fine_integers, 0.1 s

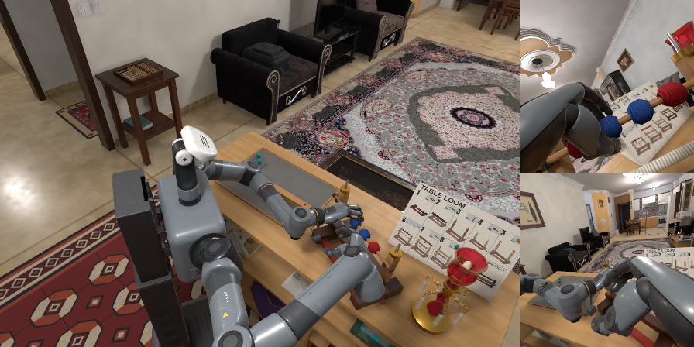R 430 -251 379, -24 72 -66, 88 45 17, 55, tips 17 11 124, 27 82 124, 6 83 124, -13 40 66. L 626 -109 236, 74 -18 -65, -66 -1 -75, 40, tips 17 -19 124, 26 -75 125, 6 -75 124, -14 -43 56. Base. Camera -23 -766 1223, 28 70 -66, 94 -35 2
43038,-25080,37919,-11797,-21015,-7379,5518,1657,1083,12358,2681,8249,12443,560,8253,12422,-1308,3992,6648,62650,-10896,23610,-17072,18304,-9654,3980,1693,-1868,12357,2607,-7476,12468,560,-7521,12447,-1356,-4290,5646,0,0,0

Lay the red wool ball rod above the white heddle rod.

43047,-25080,37919,-11800,-21014,-7373,5475,1642,1124,12353,2669,8265,12444,560,8257,12420,-1312,3991,6657,62658,-10911,23603,-17073,18305,-9659,4975,1697,-1349,12355,2650,-7903,12469,560,-7996,12446,-1355,-4081,6260,3,0,-3
